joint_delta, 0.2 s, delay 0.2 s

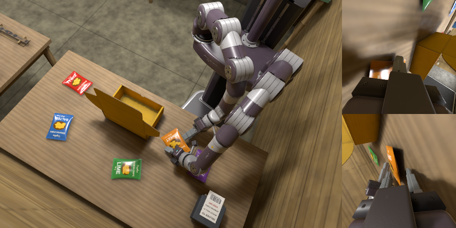R joints -55 68 20 88 79 -51 84, 433 46 42, 74 -28 -62, -58 21 -79, 40. L joints -1 84 16 47 -116 -57 133, 546 12 21, -2 -75 -66, 0 -66 75, 0. Torso joints 775. Base. Camera 805 133 1114, -35 -20 -91, -64 76 8

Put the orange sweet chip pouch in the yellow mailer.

R549486538449472511467500 L499507504482494502509500 T495 B500500500
